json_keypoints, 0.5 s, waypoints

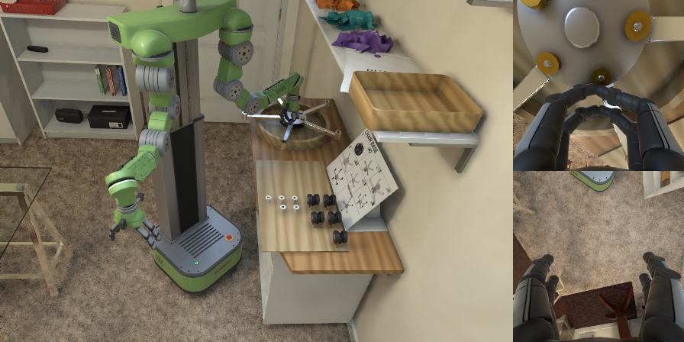R 325 -514 974, 0 0 -100, 86 52 0, 126, tips 18 -74 147, 18 74 147, -18 74 147, -18 -74 147. L 132 581 870, 0 -2 -100, 99 10 0, 0, tips 18 2 136, 18 -5 142, -18 -5 140, -18 6 140. Base. Camera 1109 -855 1978, -48 59 -65, 73 68 7
{"right": {"points": [325.2, -514.0, 1093.9, 262.6, -551.5, 973.8, 387.6, -475.9, 973.9], "thumb": [18.4, -73.8, 146.7], "index": [18.4, 73.7, 146.7], "middle": [-18.4, 73.7, 146.7], "ring": [-18.4, -73.7, 146.7]}, "left": {"points": [131.7, 583.0, 990.2, 141.7, 582.2, 870.2, 121.8, 580.1, 870.2], "thumb": [17.6, 2.2, 136.3], "index": [18.4, -5.1, 141.8], "middle": [-18.4, -5.2, 140.3], "ring": [-18.4, 5.7, 140.1]}, "base": [0.0, 0.0, 0.000]}

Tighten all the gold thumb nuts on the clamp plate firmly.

{"right": {"points": [327.3, -509.9, 1095.9, 264.4, -547.7, 976.0, 388.9, -471.2, 975.7]}, "left": {"points": [132.5, 597.8, 994.2, 166.0, 601.3, 874.2, 98.9, 594.9, 874.2], "thumb": [19.0, 30.5, 146.9], "index": [18.4, -28.8, 147.2], "middle": [-18.4, -29.4, 146.6], "ring": [-18.4, 29.1, 146.7]}}
